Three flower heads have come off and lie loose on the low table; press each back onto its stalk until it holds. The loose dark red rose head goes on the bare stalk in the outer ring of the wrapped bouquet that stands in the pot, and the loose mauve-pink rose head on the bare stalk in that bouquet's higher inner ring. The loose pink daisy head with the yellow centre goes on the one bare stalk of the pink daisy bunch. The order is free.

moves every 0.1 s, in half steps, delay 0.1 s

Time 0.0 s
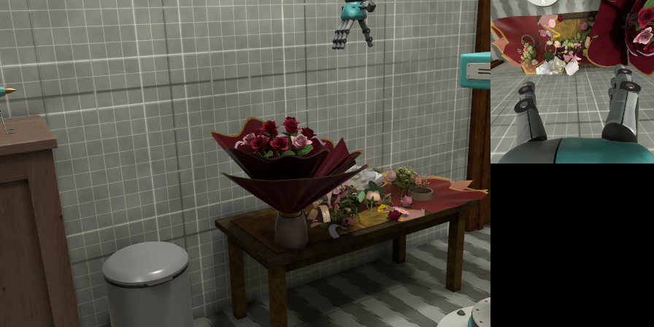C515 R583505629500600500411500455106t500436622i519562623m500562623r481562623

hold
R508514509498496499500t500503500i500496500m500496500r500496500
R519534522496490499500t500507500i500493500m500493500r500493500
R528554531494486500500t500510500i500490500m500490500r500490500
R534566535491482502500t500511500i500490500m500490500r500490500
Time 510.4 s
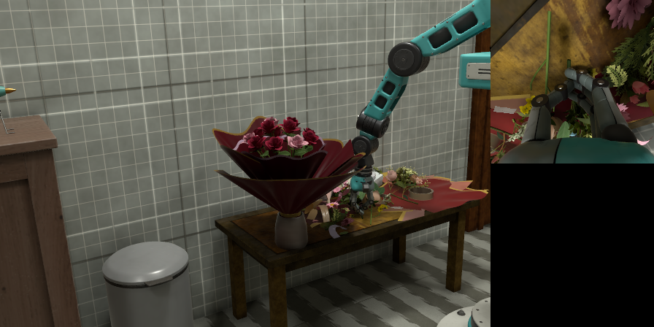C515 R587642625495600502400495505000t500496620i519498621m500506624r481498621

R502488499t500498499i500504501m500498499r500504501
R506476495t500495500i500508501m500503499r500508501
R505482497t500492501i500511501m500507500r500511501
R502494499m500507500
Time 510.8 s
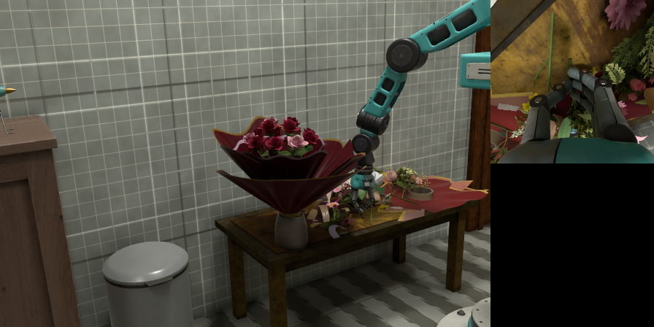C515 R588639625495600502400495505000t500493621i519503622m500506623r481503622

hold
Rt500498500m500502500
R500498500t500499500i500502500m500501500r500502500
R506480500t500496500i500505500m500504500r500505500
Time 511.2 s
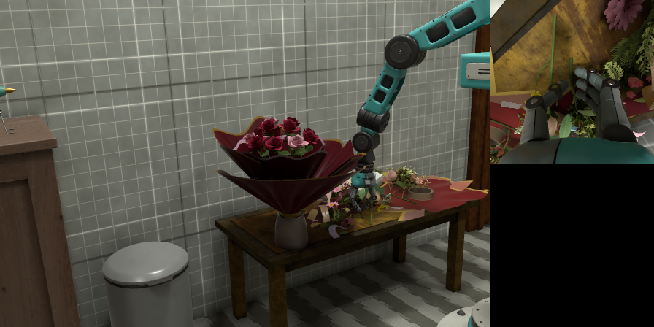C515 R588639625495600502400495505011t500486622i519511623m500512623r481512623

R513458500t500493500i500508500m500507500r500508500
R522446504t500489500i500510500m500510500r500510500
R530442513t500488500i500512500m500512500r500512500
R534450520t500487500i500512500m500513500r500512500
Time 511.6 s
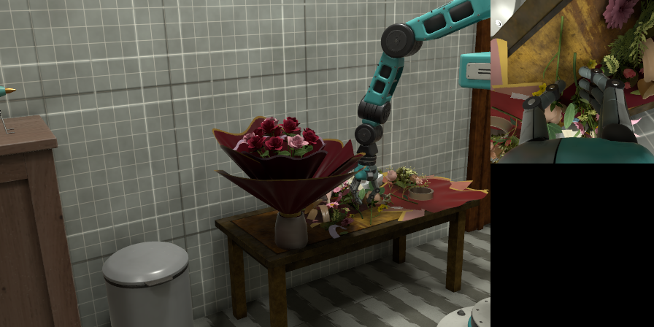C515 R591631625495600502400494505021t500482622i519518623m500518623r481518623

R533460524t500487500i500513500m500513500r500513500
R520476516t500487500i500513500m500513500r500512500
Rt500486500i500513500m500512500r500513500
Rt500486500i500512500m500512500r500512500
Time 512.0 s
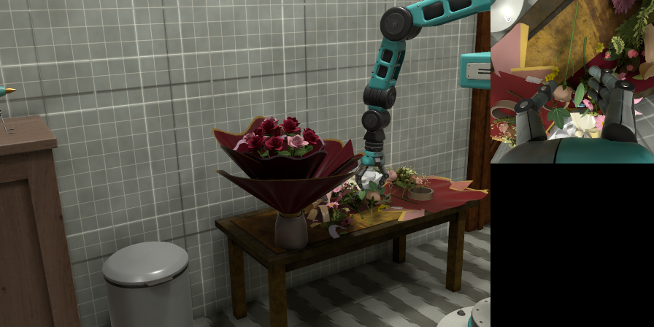C515 R597622629494600502400494505049t500468622i519532623m500532624r481532623

Rt500488500i500511500m500511500r500511500
Ri500507500
hold
hold
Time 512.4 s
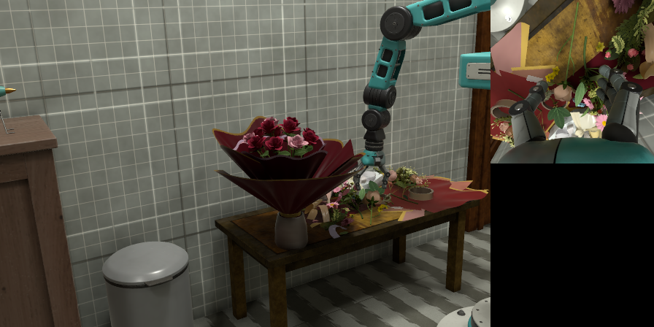C515 R597622630495600502400495505074t500455622i519544623m500544624r481544623

hold
hold
R505498512501476498500t500502500r500499500
R509496526501452496500t500504500i500496500m500497500r500496500
R511498532503434497500
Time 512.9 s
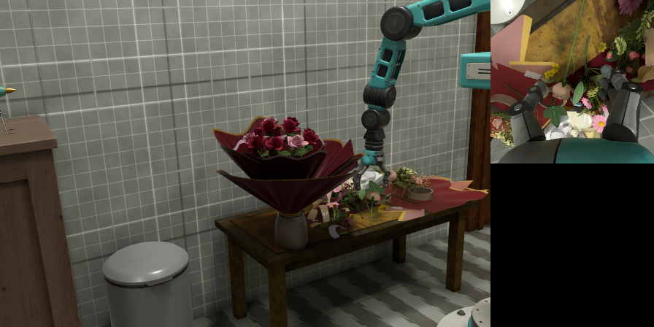C515 R598622631496600501400496492077t500454622i519546623m500546624r481545623

R510500536503422497500
R512506537501418496500t500499500i500501500m500501500r500499500
R512512539501414496500t500505500i500498500m500498500r500497500
R513518535501416496500t500499500i500499500m500500499r500499500
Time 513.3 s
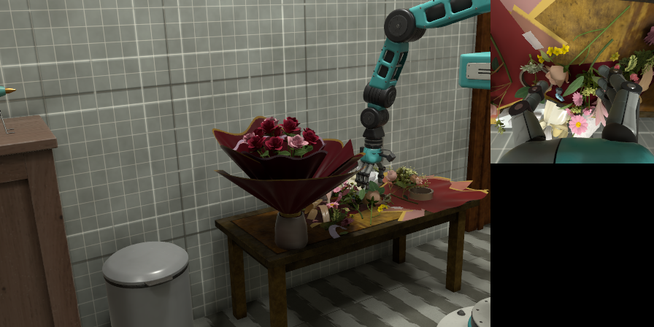C515 R600622639498600500422498437073t500456622i519543623m500544624r481542623

R511522532501424496500t500500499i500500499m500501500
R510524530501438498500t500508500i500495500m500496500r500496500
R508522523501456498500t500500499i500500499m500499500r500501500
R504514514501478498500t500499500i500500501m500498500r500501500
